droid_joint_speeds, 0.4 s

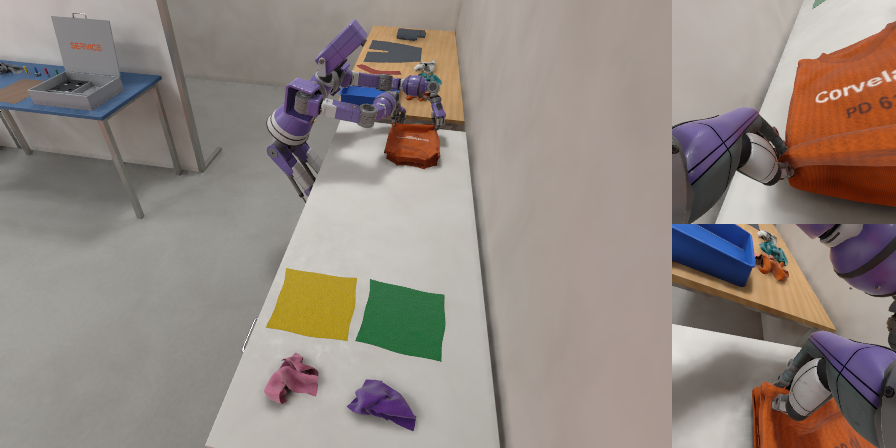R joints 111 -11 -90 76 -112 54 -158, 438 284 878, -1 0 -100, 35 94 0, 4, tips 14 29 124, 21 48 125, 4 48 126, -13 48 122. L joints 101 43 -57 48 95 -69 -52, 659 332 878, 0 0 -100, -68 73 0, 3, tips 15 -40 124, 21 -60 124, 4 -57 127, -13 -52 122. Torso joints 371. Base. Camera 920 -1853 1956, -28 70 -66, 92 39 2

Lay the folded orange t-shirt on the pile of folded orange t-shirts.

[-0.05, -0.04, -0.05, -0.05, -0.06, -0.04, 0.04, 1.00, 0.000, 0.000, 0.000, 0.000, 0.000, 0.000, 0.000, 0.000, 0.000, 0.000, 0.000, 0.000, -0.06, 0.00, 0.02, -0.02, 0.00, 0.05, -0.02, 1.00, 0.000, 0.000, 0.000, 0.000, 0.000, 0.000, 0.000, 0.000, 0.000, 0.000, 0.000, 0.000, 0.000, 0.000, 0.000, 0.000]
